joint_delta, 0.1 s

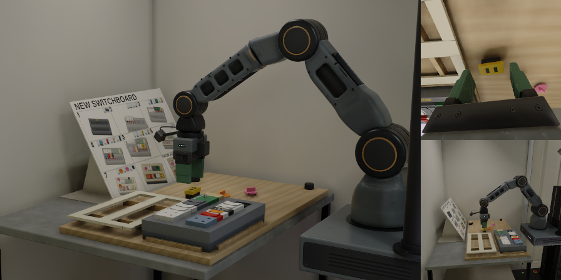R joints -4 34 92 0 54 -3, 556 31 85, 0 0 -100, 10 -99 0, 63. Torso joints 496. Base. Camera -374 1537 504, 49 -85 -18, -86 -50 1

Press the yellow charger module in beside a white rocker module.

R499501502500496502500 B500500500
